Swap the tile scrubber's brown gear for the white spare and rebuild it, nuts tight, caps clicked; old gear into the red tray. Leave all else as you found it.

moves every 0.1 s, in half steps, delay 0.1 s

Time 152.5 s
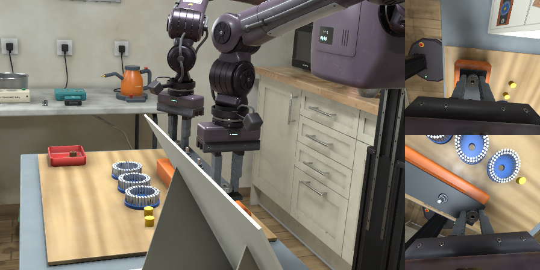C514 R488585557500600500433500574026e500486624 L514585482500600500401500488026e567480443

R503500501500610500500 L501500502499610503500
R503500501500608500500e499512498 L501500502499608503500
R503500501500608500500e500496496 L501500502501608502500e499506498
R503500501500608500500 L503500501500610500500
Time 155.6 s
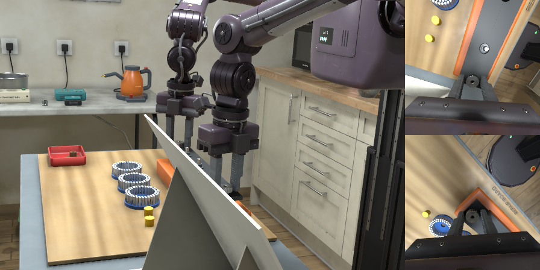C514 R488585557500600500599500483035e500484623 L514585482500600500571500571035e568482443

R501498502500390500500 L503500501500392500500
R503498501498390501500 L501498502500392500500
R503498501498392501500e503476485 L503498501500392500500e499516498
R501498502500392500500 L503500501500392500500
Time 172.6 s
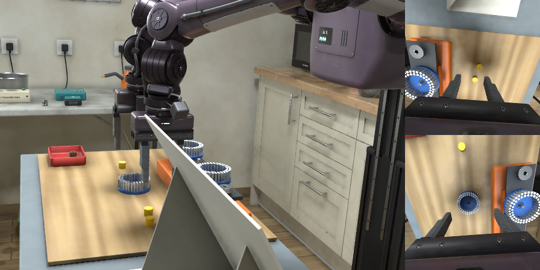C514 R466584530501600500595499531092e501488590 L480586483500600500405500468035e546490464

R496558502 L494554497
R502530504 L500530500
hold
L505498502500500500500
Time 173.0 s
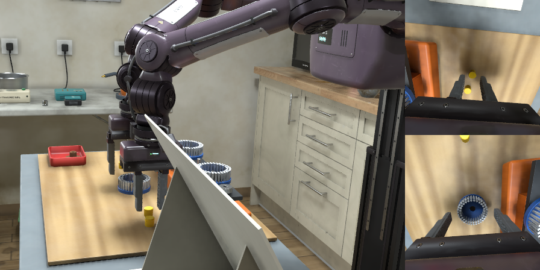C514 R464594530500600500595500531092e501493588 L478596481499600500405500468032e545494466

R503498501
L503500501
R503504501 L501502502
R503526501e506516481 L503516501
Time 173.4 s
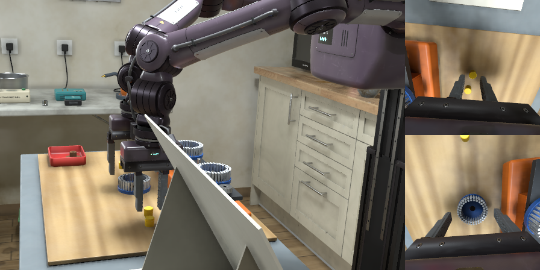C514 R464594530500600500595500531092e502493588 L478596481500600500405500468032e545495466

R504546500500498500500 L504530498
R504540498 L504530498
R503524501498500501473 L504520500500500500468
R502510504 L504508503
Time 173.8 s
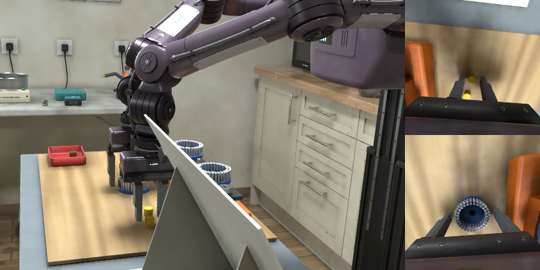C514 R464602529500600500595500532092e502498585 L478602481500600500405500468032e544498468

R503504505 L504502503
Le495500512
hold
R503498501
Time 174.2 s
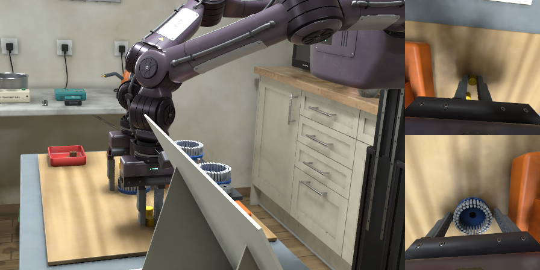C514 R464604530500600499595500532078e502498585 L478603481500600500405500468018e544498468

hold
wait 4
R502498504 L504498503
R503498505
hold
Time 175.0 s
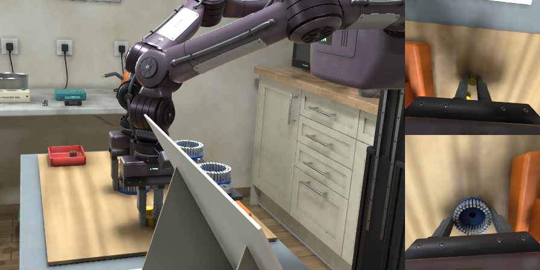C514 R464604529500600499595500532075e502498585 L478603481500600500405500468017e544498468

hold
hold
R503486501
R503470501
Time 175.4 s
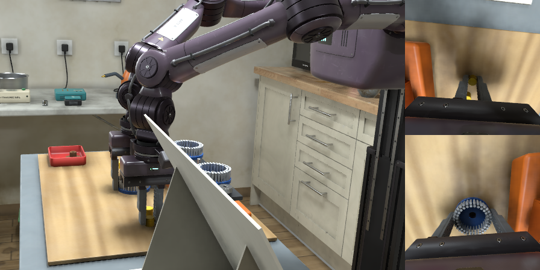C514 R464603530500600500595500532075e502498586 L478603481500600500405500468017e544498468

R505444502
R512420501
R520410498
R533416494e503452505
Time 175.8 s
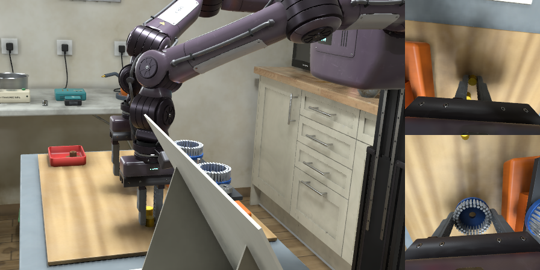C514 R466589529500600499595501532075e501488590 L478603481500600500405500468017e544498468

R552432488e505456504
R568452483
R581474481
R588490477
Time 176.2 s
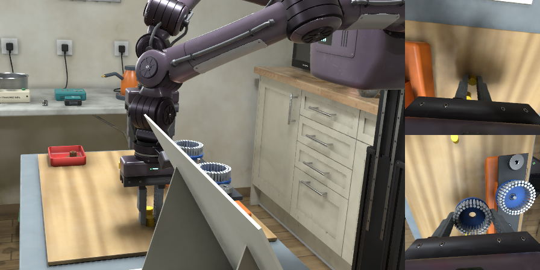C514 R478576526499600499595501532075e502481593 L478603481500600500405500468017e544498468

R590498477
R585500477
R570500483 L503498501
R551498489
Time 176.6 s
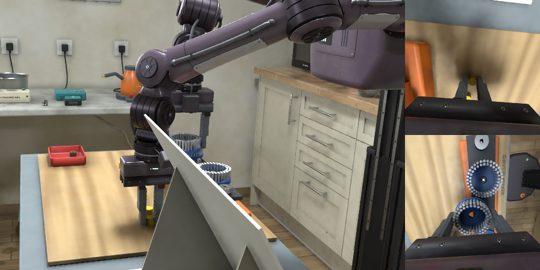C514 R496576521500600500595501532075e502481591 L478603481500600500405500468017e544498468

R527498495
hold
hold
hold
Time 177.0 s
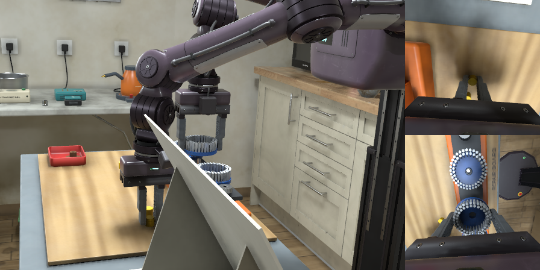C514 R501576520500600500595500532075e502482590 L478603481500600500405500468017e544498468

hold
hold
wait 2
R501520502
R501540502e502516483
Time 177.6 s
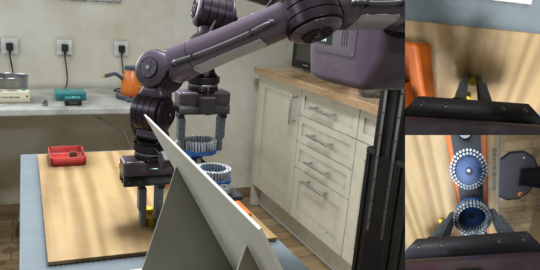C514 R501577520500600499595500532075e502483590 L478603481500600500405500468017e544498468

R503538501e501516486
R502522499500500500500
R501516502
R502512504
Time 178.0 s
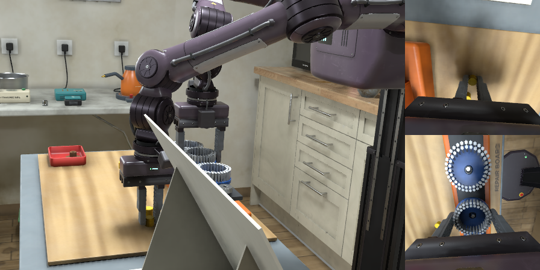C514 R501584519500600500595500532075e502485588 L478603481500600500405500468017e544498468

R504506503
hold
hold
R502502504500500500517
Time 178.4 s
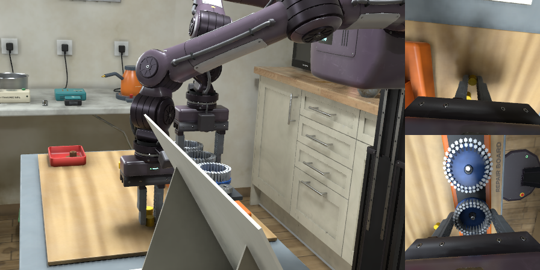C514 R501585520500600500595500532075e502486588 L478603481500600500405500468017e544498468

hold
hold
hold
hold
R503500501
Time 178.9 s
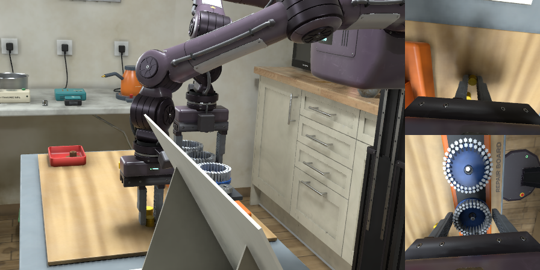C514 R501586520500600500595500532092e502486588 L478603481500600500405500468017e544498468

R503496501 L504496503
R503482501 L504486503
R504466503 L504472503
R502458504 L505452504
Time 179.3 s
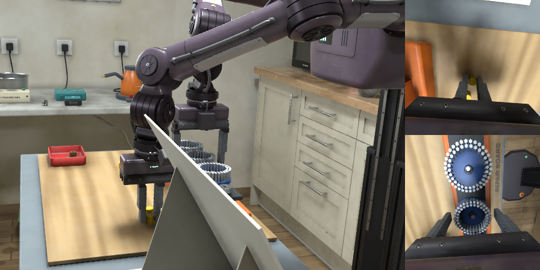C514 R501582519500600500595500532092e502484588 L478600481500600500405500468017e544496467

R496456509 L509438509
R471462531 L511432517
R445472557500500500460 L515436524
R427484576500500500460 L522444536
